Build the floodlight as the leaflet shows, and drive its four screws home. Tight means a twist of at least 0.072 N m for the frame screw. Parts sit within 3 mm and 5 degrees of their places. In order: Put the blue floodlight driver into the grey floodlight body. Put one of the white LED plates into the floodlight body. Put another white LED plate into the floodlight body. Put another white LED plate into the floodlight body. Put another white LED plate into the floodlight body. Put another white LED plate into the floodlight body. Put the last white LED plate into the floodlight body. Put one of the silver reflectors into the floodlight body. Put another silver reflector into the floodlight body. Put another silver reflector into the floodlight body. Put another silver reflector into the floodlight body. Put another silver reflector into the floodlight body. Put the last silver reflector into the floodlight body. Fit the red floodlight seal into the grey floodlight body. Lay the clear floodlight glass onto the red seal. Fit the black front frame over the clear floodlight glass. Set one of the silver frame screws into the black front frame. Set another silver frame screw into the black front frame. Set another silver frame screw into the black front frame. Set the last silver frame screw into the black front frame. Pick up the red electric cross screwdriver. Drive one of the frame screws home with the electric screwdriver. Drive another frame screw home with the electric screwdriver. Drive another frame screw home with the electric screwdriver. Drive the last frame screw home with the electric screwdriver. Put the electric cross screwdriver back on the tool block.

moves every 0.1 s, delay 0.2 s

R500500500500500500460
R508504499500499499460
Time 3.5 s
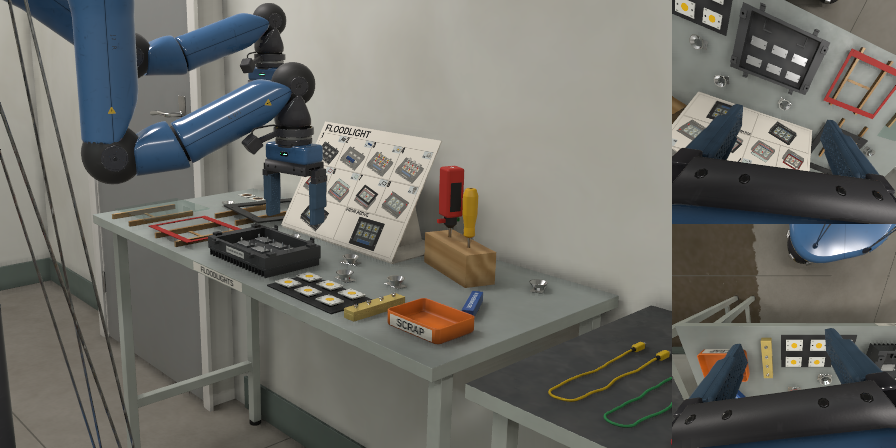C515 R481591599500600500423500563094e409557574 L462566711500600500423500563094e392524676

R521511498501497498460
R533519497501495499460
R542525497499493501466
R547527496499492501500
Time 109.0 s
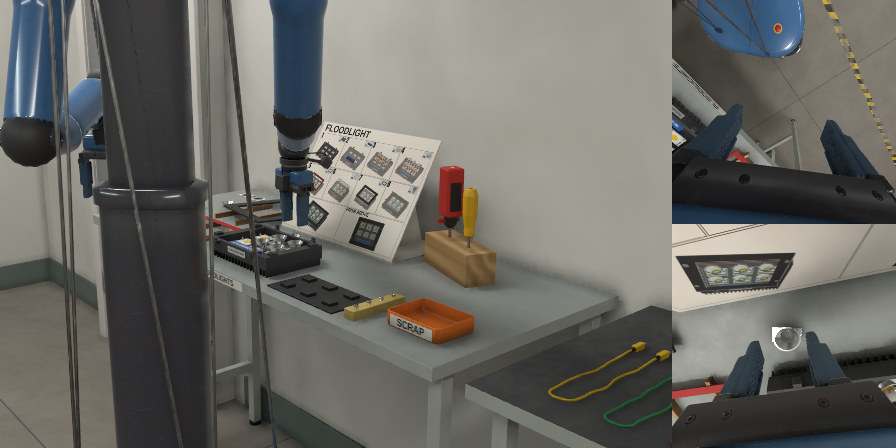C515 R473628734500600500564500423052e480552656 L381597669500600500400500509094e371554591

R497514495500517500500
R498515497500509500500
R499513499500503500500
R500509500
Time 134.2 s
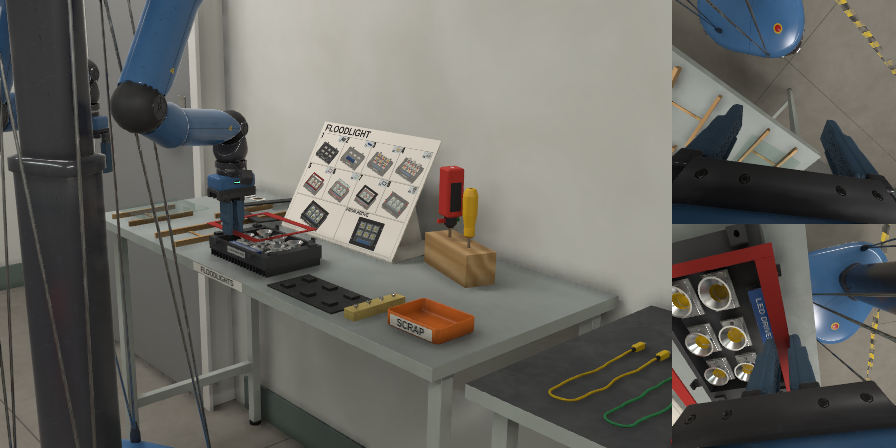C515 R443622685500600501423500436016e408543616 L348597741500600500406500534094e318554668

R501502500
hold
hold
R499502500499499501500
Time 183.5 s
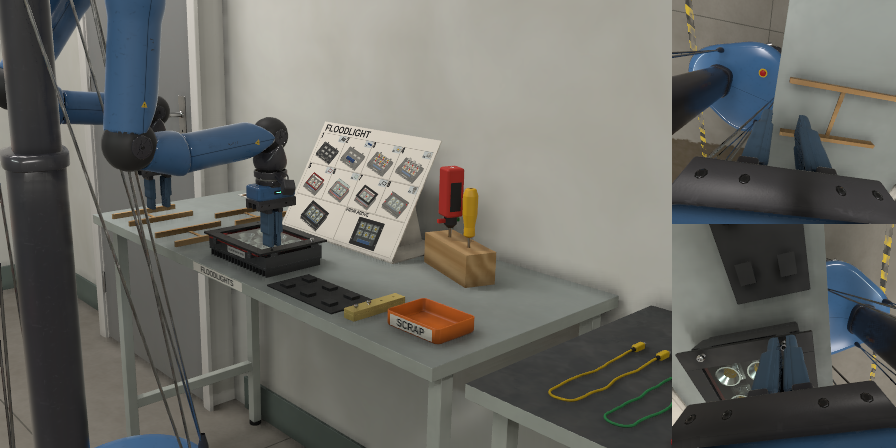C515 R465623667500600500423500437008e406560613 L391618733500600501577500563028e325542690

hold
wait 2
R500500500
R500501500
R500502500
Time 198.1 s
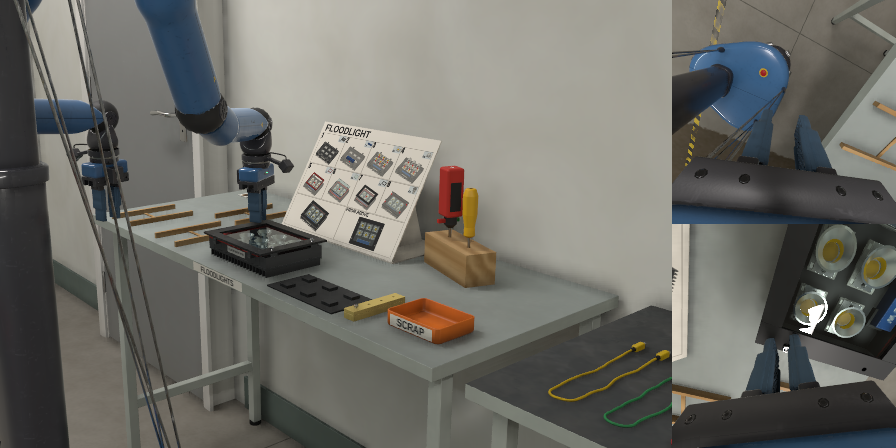C515 R452625726500600500464500407016e433548650 L368618705500600500558500582028e316542646

R505489491
R509489480500500500505
R516493464
R523498452
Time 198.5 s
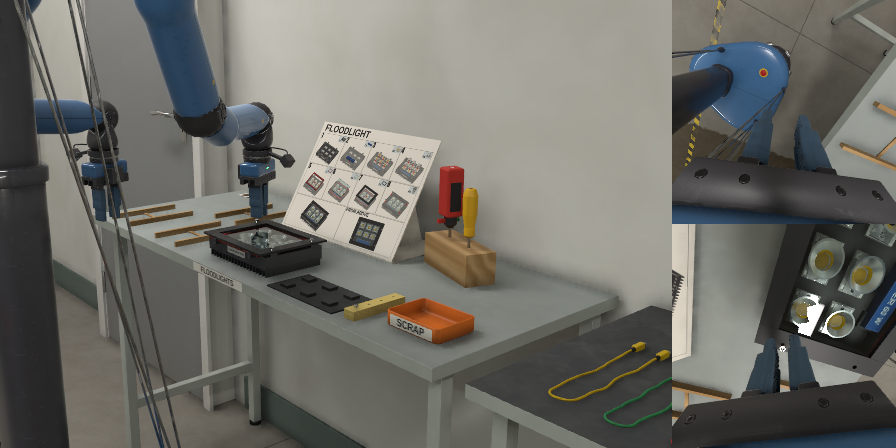C515 R454620722500600500464500407016e433551645 L368618705500600500558500582028e316542646

R525500447
R525500447
R524501447
R524501448
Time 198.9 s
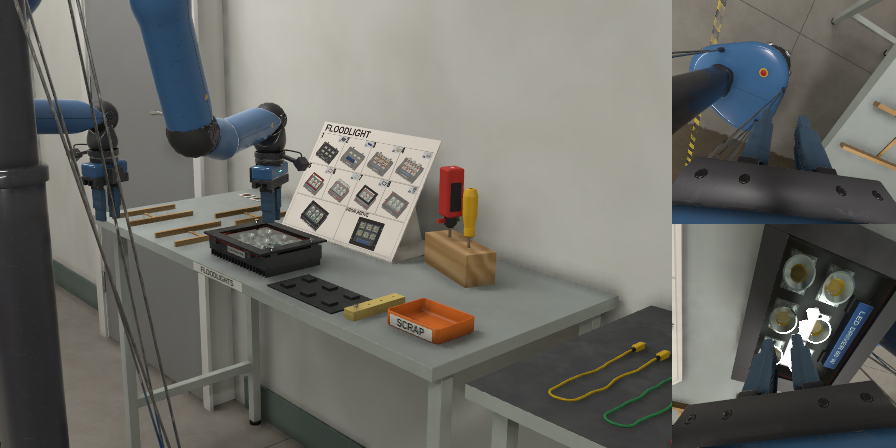C515 R464619699500600501464501407021e431558626 L368618705500600500558500582028e316542646

R525500447
R525500448
R525501448499499500500
R525501447
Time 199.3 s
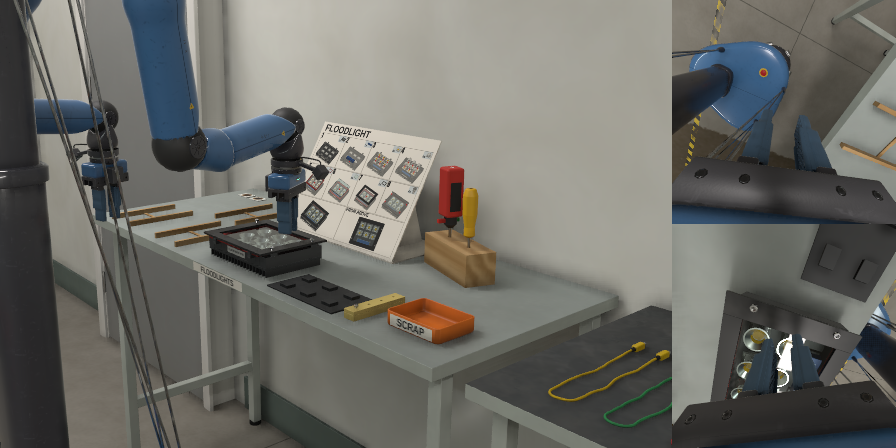C515 R475619676500600501464501407021e427561612 L368618705500600500558500582028e316542646

R525501447
R525501447
R525502448
R525504448
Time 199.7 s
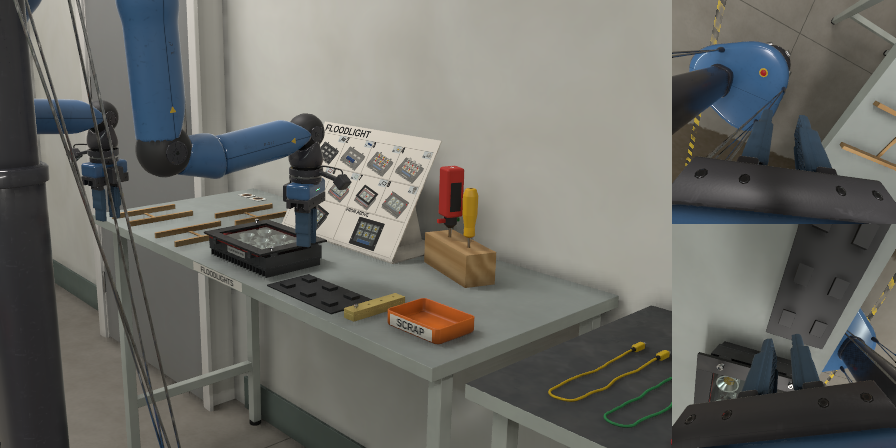C515 R488620650499600501465500406021e422561605 L368618705500600500558500582028e316542646

R525506448
R525508447
R525508448
R525509449
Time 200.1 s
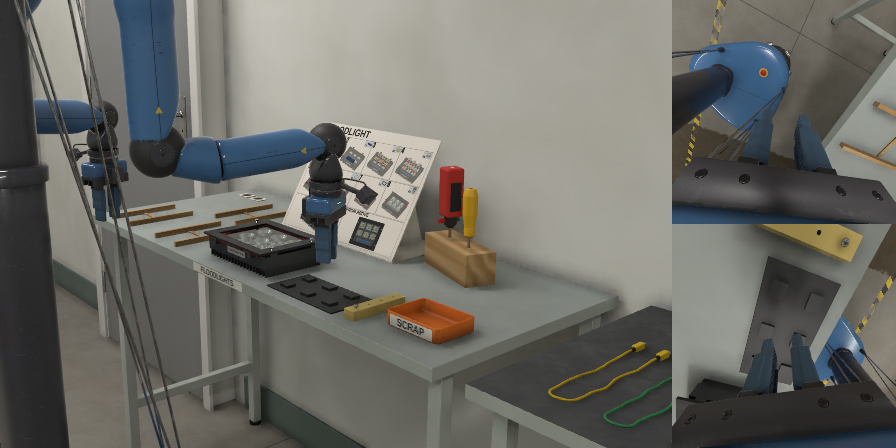C515 R498623627499600501465501406021e421561605 L368618705500600500558500582028e316542646

R522509454
R519508462
R512508475
R506508488
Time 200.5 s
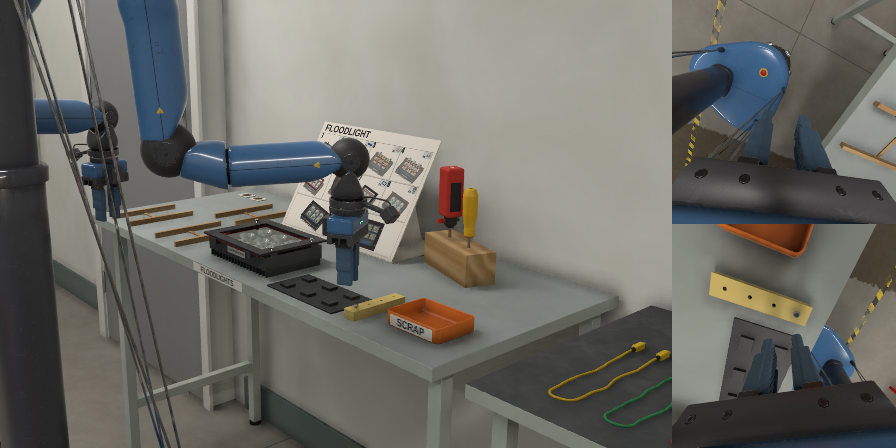C515 R506626610500600501465501406021e427561605 L368618705500600500558500582028e316542646

R502505496
hold
hold
R501508500
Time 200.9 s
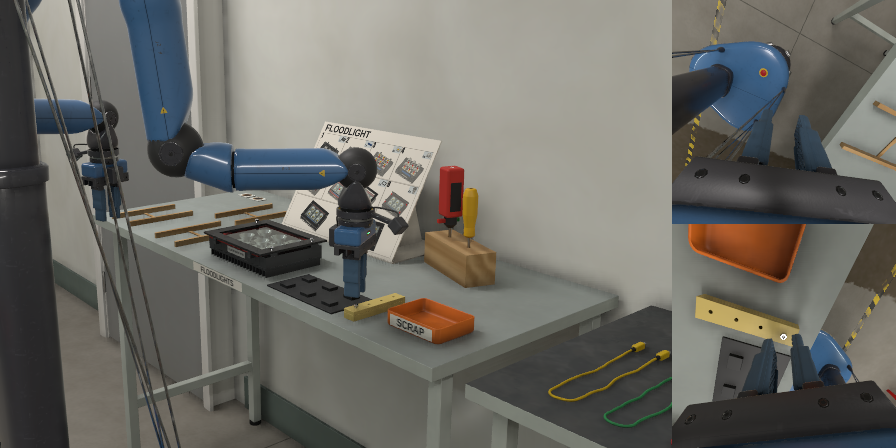C515 R508628607500600500465500406021e429561605 L368618705500600500558500582028e316542646

R501516500500499500500
R501515500
R501509500
R501504500
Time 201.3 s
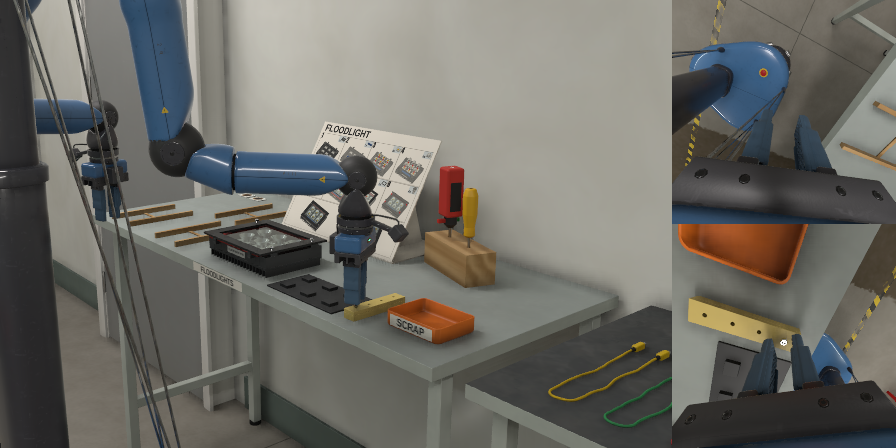C515 R508633607500600500466500406021e430561605 L368618705500600500558500582028e316542646

R500501500
hold
R499500500500500499479
R500500500
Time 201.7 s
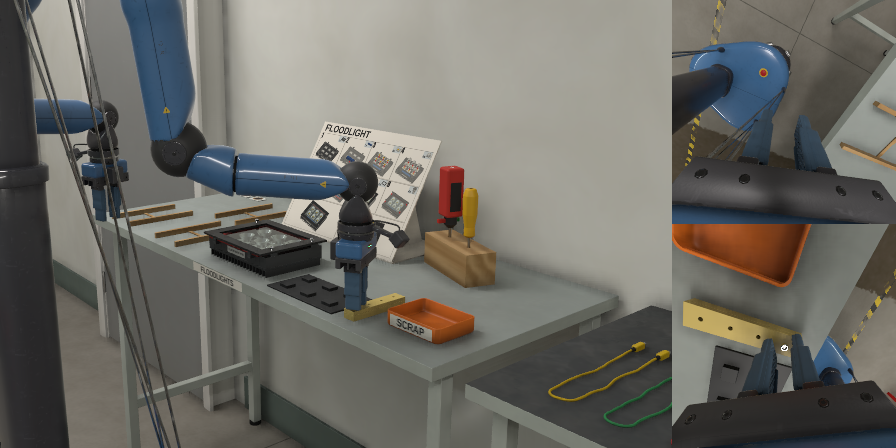C515 R508634607500600500466500406021e430561605 L368618705500600500558500582028e316542646

hold
hold
hold
hold
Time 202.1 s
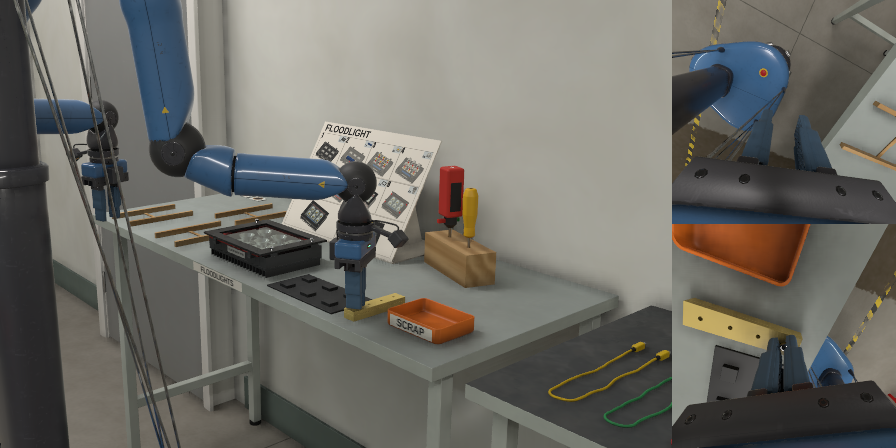C515 R508634607501600500466500406008e429561605 L368618705500600500558500582028e316542646

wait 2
R500497500
R500494500
R500492500
R499489502
R496484509
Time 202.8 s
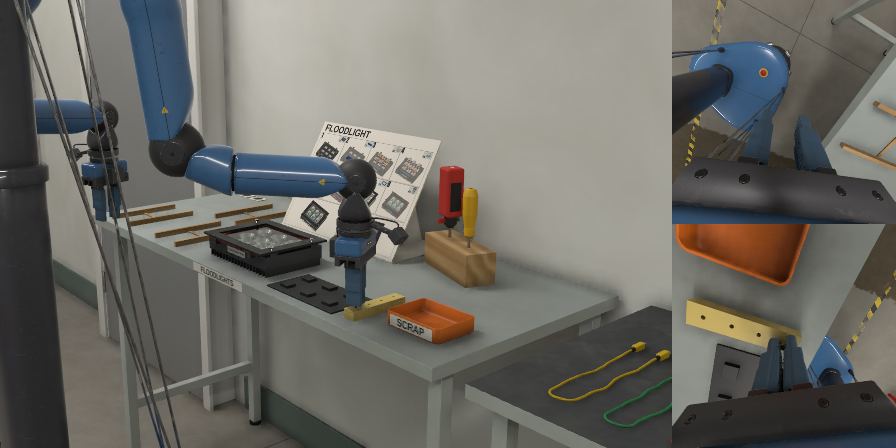C515 R508632607501600500466500406008e429561605 L368618705500600500558500582028e316542646

R491480517
R485482530500500501500
R481485540
R478487545
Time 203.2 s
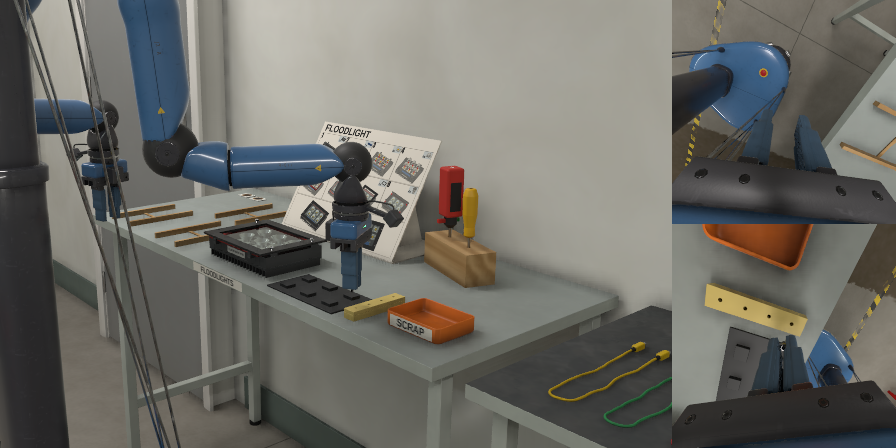C515 R505624615501600500466500406008e425561606 L368618705500600500558500582028e316542646

R478488545
R478489545
R479490546
R478493546
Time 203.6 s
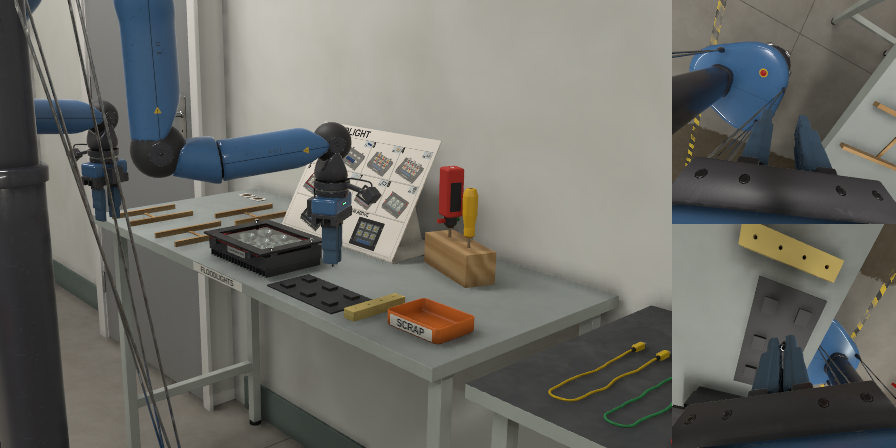C515 R495619635501600499466500406008e421561605 L368618705500600500558500582028e316542646

R478494546
R478496547501501500500
R478498548
R478499547
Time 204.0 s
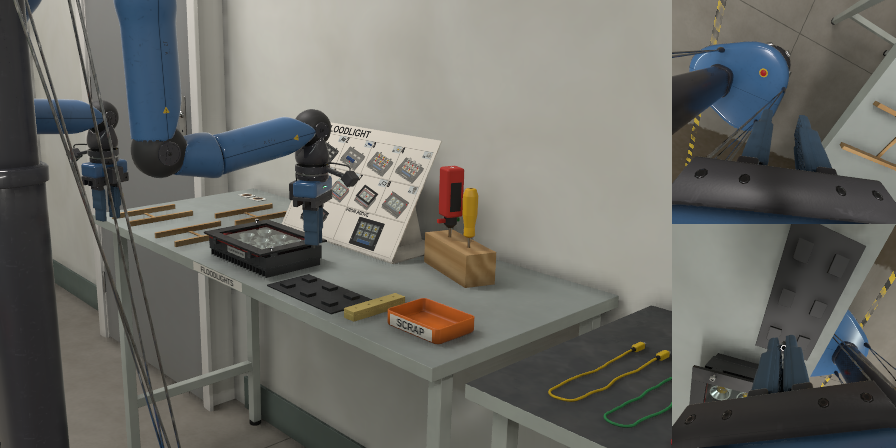C515 R485616655501600499465500406008e422561605 L368618705500600500558500582028e316542646

R479500547
R479500547
R478500547
R478500547
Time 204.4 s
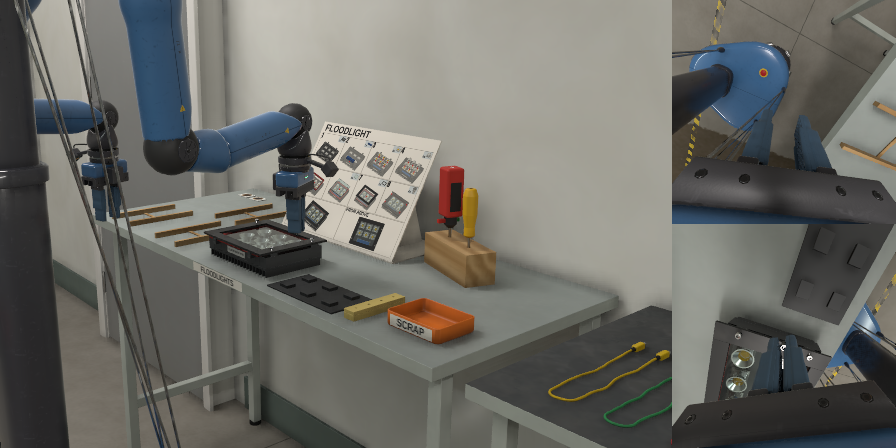C515 R474616678501600499465500406008e427561612 L368618705500600500558500582028e316542646

R478500547
R478500548
R478500548
R478500547
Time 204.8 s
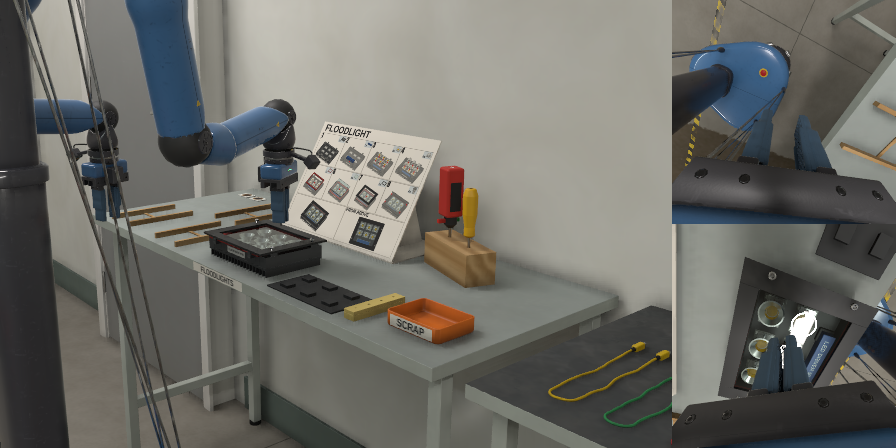C515 R465616696501600499465500406008e431558624 L368618705500600500558500582028e316542646

R478499546
R478499545
R479499543
R484499535
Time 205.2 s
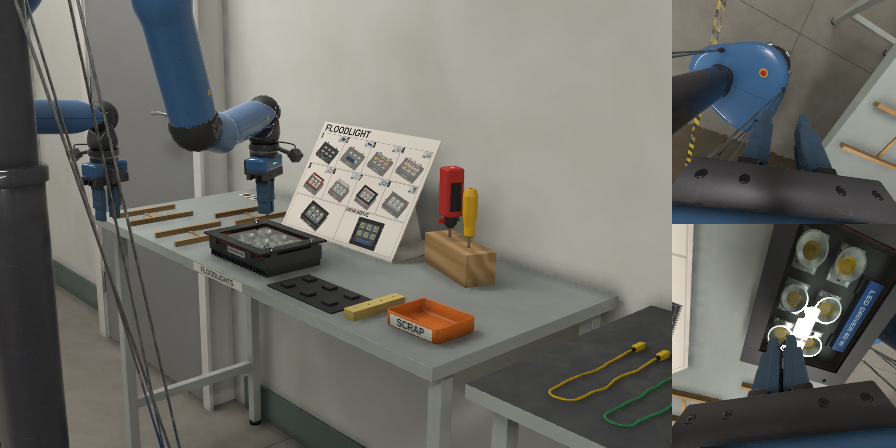C515 R455616717501600499465500406008e432553641 L368618705500600500558500582028e316542646

R489499525
R494500513
hold
hold
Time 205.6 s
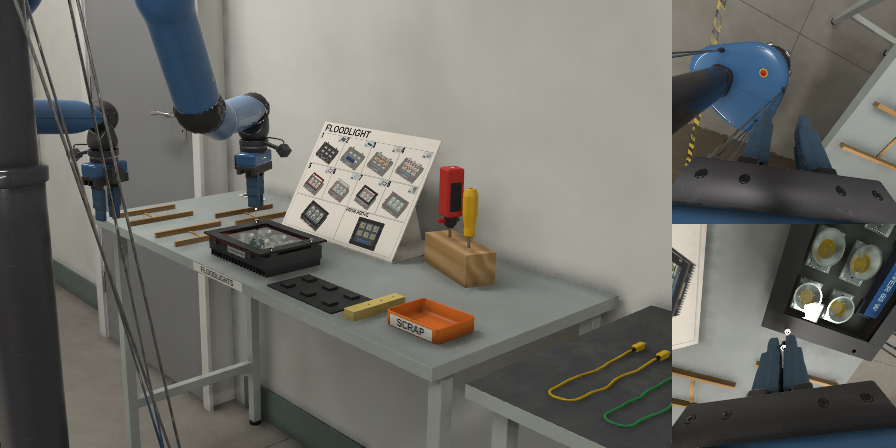C515 R450616729501600500465500406008e432548651 L368618705500600500558500582028e316542646

hold
hold
B499495506
B497487516
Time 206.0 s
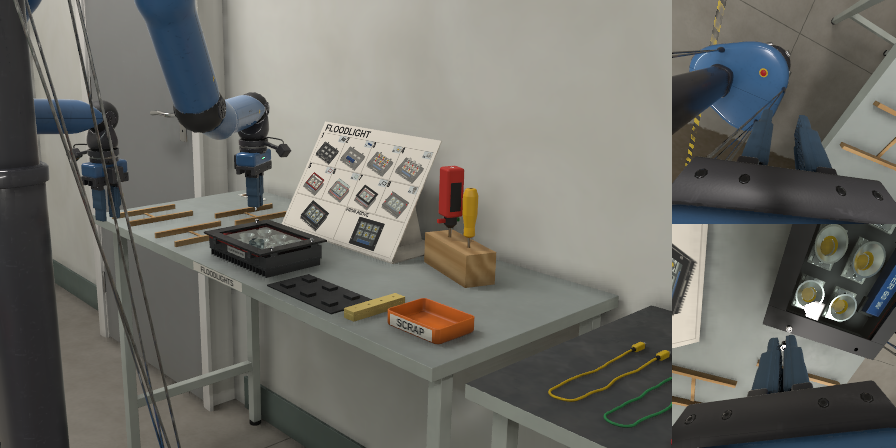C515 R450616728501600500465500406008e432548651 L368618705500600500558500582028e316542646

B494478527
B493471537
R501498496 B492464546
B491458553
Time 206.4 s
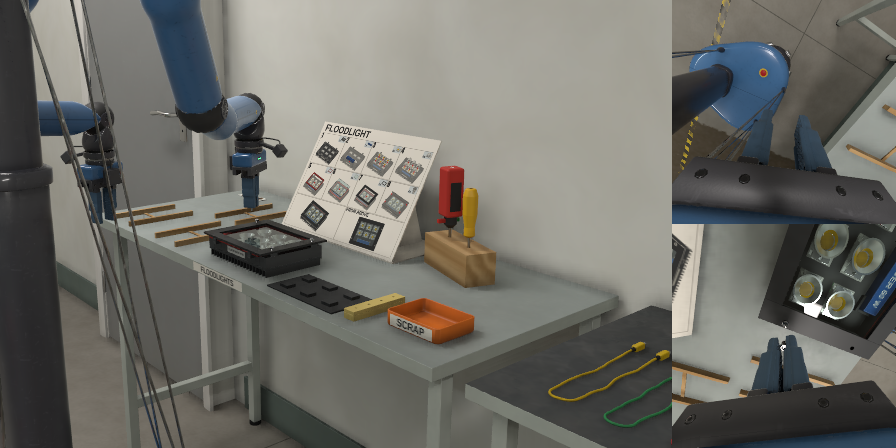C515 R445616726501600500474500403008e435548648 L366618695500600500550500587028e320542634

B490454558
B490452562
B490451563
B490452561
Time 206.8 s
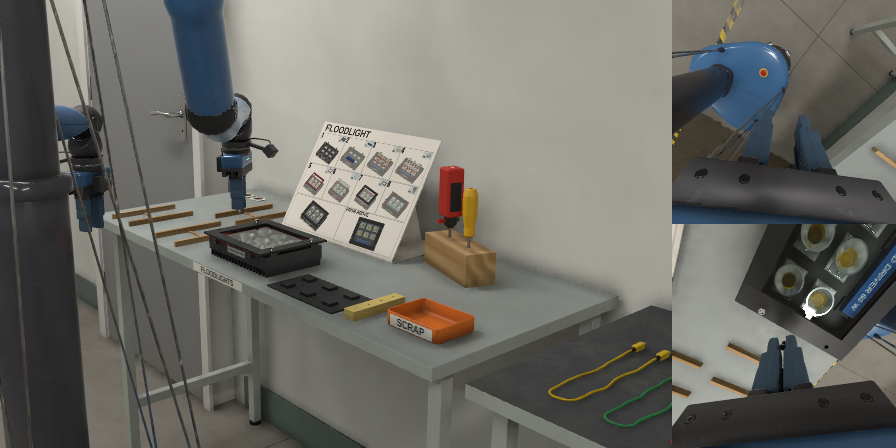C515 R439616720501600500490500400008e442548641 L365618676500600500535500594028e330542607

B490454557
B491459552
B492465545
B493472537
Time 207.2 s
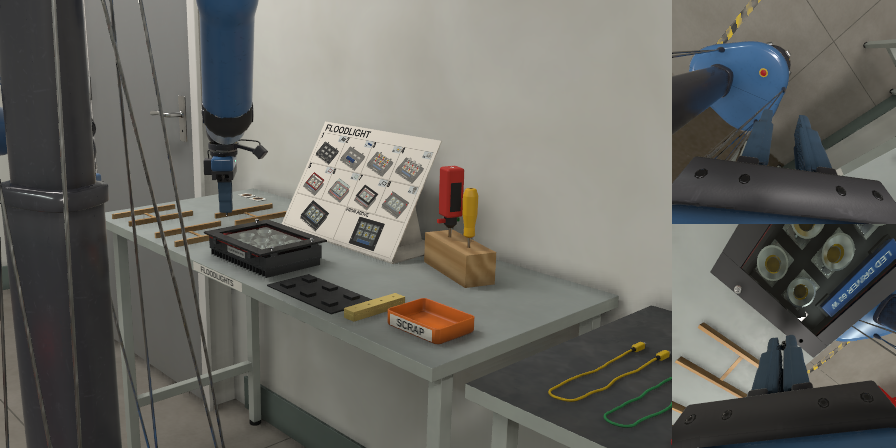C515 R433616711500600500510500400008e450548635 L369618654500600500516500599028e346542582

B495480527
B497489515
hold
hold
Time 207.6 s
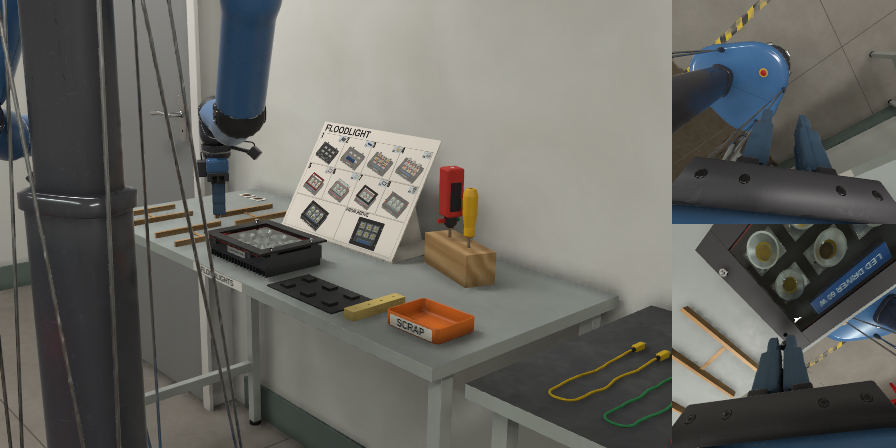C515 R431616709500600500516500401008e454548633 L371618647500600500510500600028e355542571

hold
hold
hold
hold
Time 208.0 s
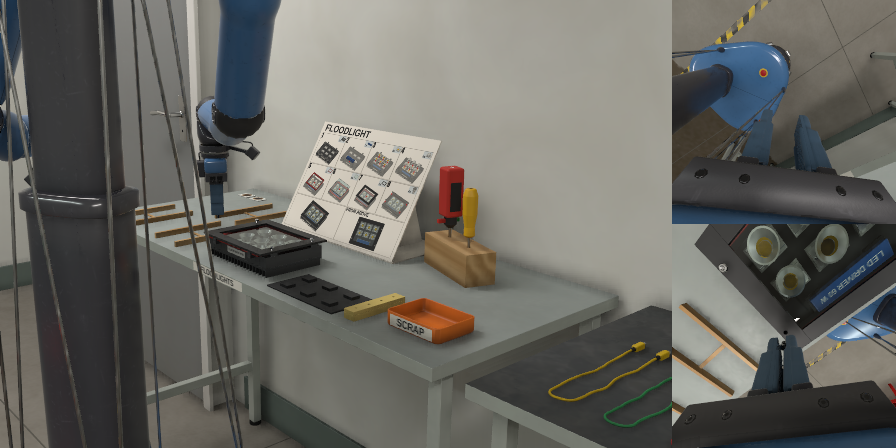C515 R430616709501600500516500401008e453548633 L370618648500600500509500600028e355542571

R502506498
R503512497
R503510497500501500500
R502506499
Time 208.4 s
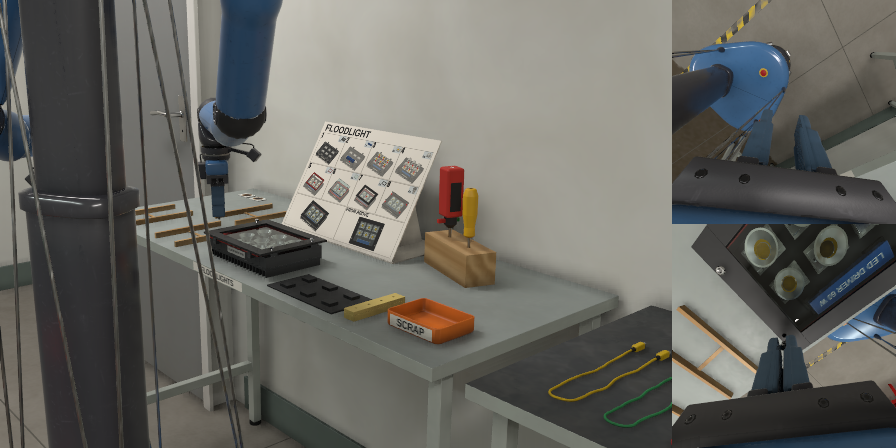C515 R431619708501600500516500401008e454548632 L371618647500600500509500600028e355542571

R501503499
R501502499
hold
hold
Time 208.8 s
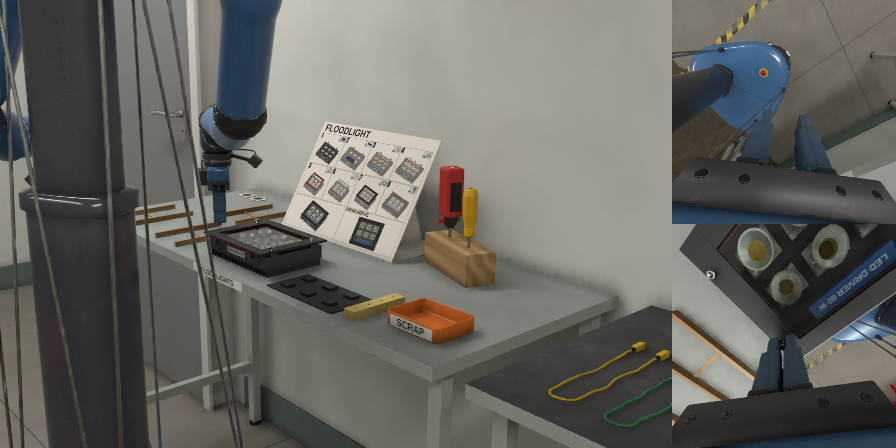C515 R432621708501600500516500401008e454549632 L371618647500600500510500600028e355542571

hold
hold
hold
R499500501
hold
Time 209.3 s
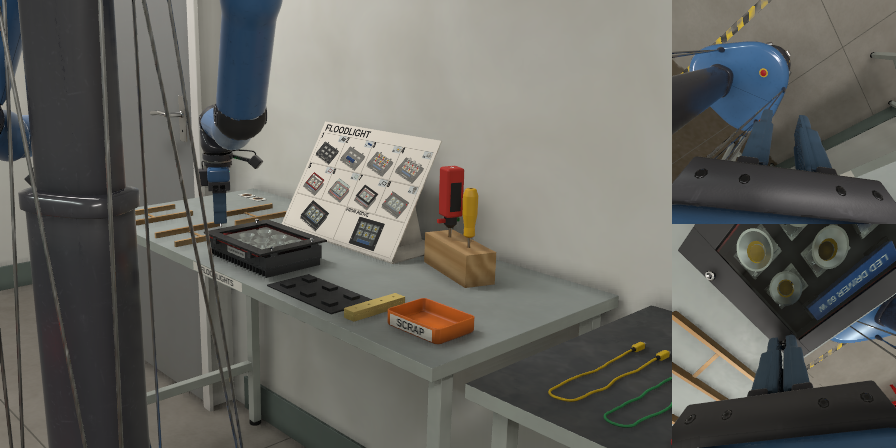C515 R432621708501600500516500401008e454549632 L371618647500600500510500600028e355542571

hold
hold
R498503501
R496505503500499501500
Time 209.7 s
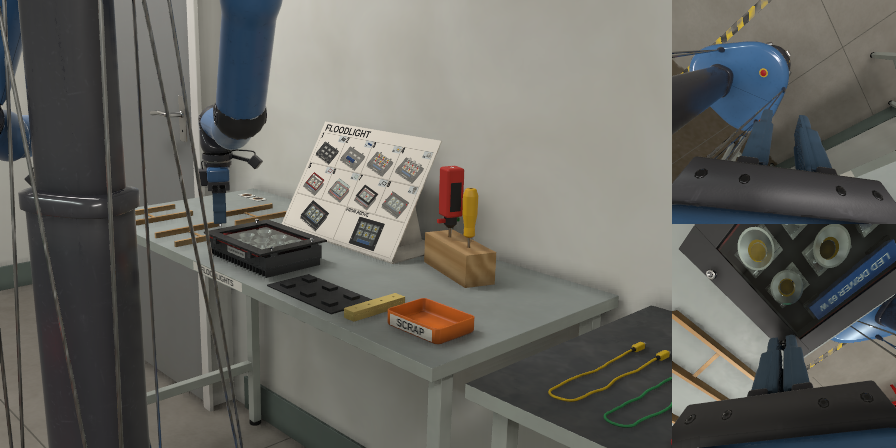C515 R431621708500600500516500401008e454548632 L371618647500600500510500600028e355542571

R497504502
R499503501
R499503500
hold
